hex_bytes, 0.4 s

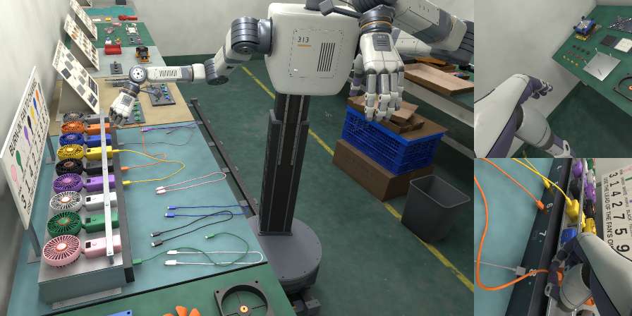R -441 693 1272, -45 89 1, 3 3 -100, 0, tips 16 38 106, 20 49 108, 7 45 64, -10 43 56, -22 41 51. L 276 293 691, 0 100 0, -4 0 100, 96, tips 15 12 123, 21 -106 124, 4 -106 125, -13 -107 122, -28 -104 102. Base. Camera 791, 3 54 84, 100 -5 0

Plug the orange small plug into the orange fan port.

7EB804822800800800FFF800800800800800800800800800800800800800800800800800800800800800000800800800800800800800800800800800800800800800800800800
